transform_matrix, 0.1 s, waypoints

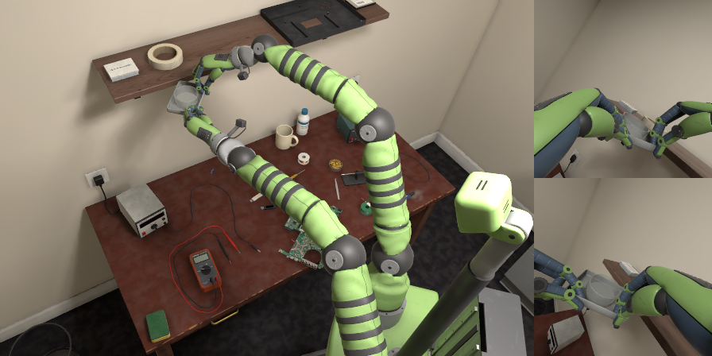R 721 -519 1443, 34 1 -94, 94 0 34, 0, tips 15 33 146, 24 47 144, 6 48 144. L 714 -436 1432, 41 -87 -27, -89 -31 -33, 0, tips 16 -35 146, 17 -49 144, 6 -35 77. Camera 308 523 2363, 12 -63 -77, -97 -25 5
right matrix: -0.006 0.942 0.336 0.721 1.000 0.002 0.010 -0.519 0.009 0.336 -0.942 1.443; gripper: 0.000; thumb: 0.015 0.033 0.146; index: 0.024 0.047 0.144; middle: 0.006 0.048 0.144
left matrix: -0.207 -0.890 0.407 0.714 -0.377 -0.312 -0.872 -0.436 0.903 -0.334 -0.271 1.432; gripper: 0.000; thumb: 0.016 -0.035 0.146; index: 0.017 -0.049 0.144; middle: 0.006 -0.035 0.077

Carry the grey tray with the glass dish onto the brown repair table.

right matrix: -0.004 0.936 0.352 0.720 1.000 0.004 0.000 -0.471 -0.002 0.352 -0.936 1.375; thumb: 0.017 0.052 0.144; index: 0.020 0.035 0.138; middle: 0.005 0.041 0.140
left matrix: -0.154 -0.907 0.391 0.713 -0.463 -0.283 -0.840 -0.388 0.873 -0.311 -0.376 1.364; thumb: 0.015 -0.053 0.143; index: 0.019 -0.032 0.135; middle: 0.007 -0.035 0.074
